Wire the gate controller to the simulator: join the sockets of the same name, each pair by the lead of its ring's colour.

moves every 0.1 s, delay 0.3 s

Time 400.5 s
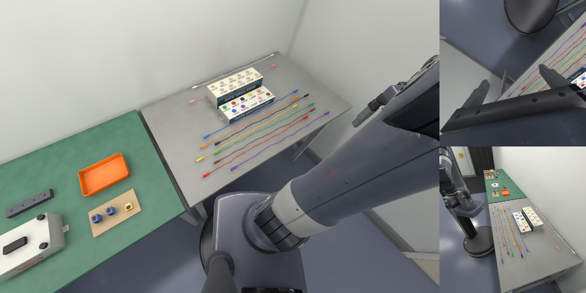C561 R613602329500600500400500503110e550523276

hold
B500500504
B500500515
B500500530
B500500544
B500500555
B500500563
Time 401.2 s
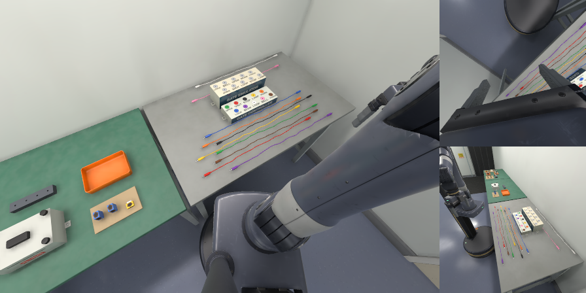C561 R613602329499600500400499503110e550523276

B500500569
B500500570
B500500568
B500500564
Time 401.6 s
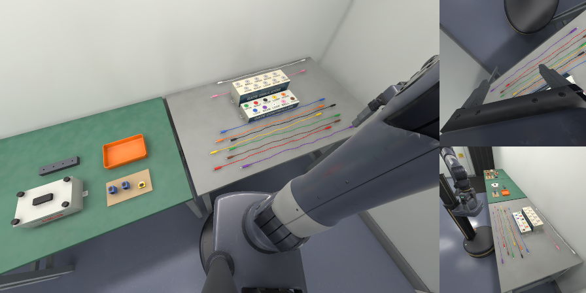C561 R613602329499600500400499503110e551523276

B500500557
B500500546
B500500531
B500500517
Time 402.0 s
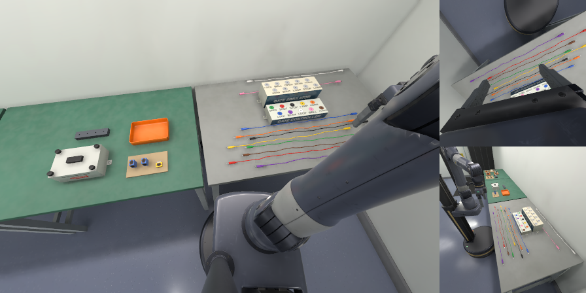C561 R613602329500600500400500503110e551523276

hold
hold
hold
hold
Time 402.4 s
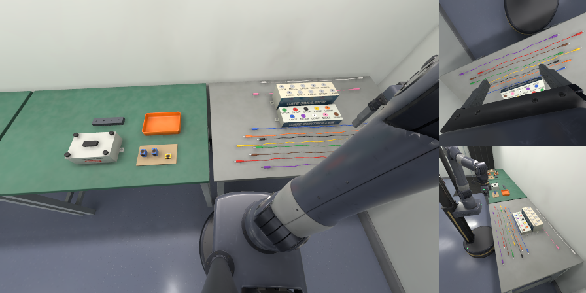C561 R613602329500600500400500503110e550523276

R487502504498503500500
R473505509496506500500
R462508513495507500500
R454509515494509500500
R451509516493510501500
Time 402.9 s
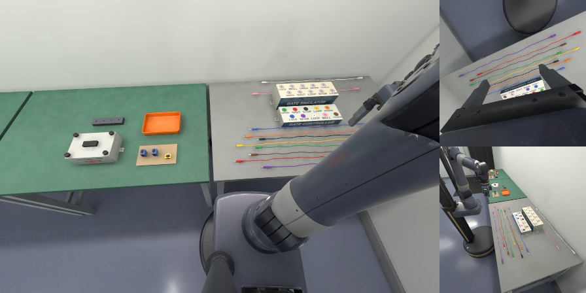C561 R607603331499600497400500507110e548522276

R450510516493510502500
R451511516493510503500
R451510516493511503500
R450510517494511503500
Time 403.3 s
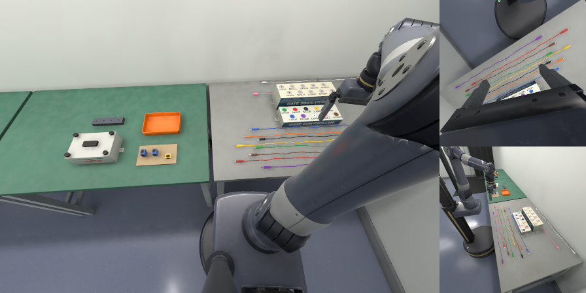C561 R589607337498599488402501520110e545522277

R449510517494510503500
R449510517493510504500
R450509517494510504500
R449509518494510504500
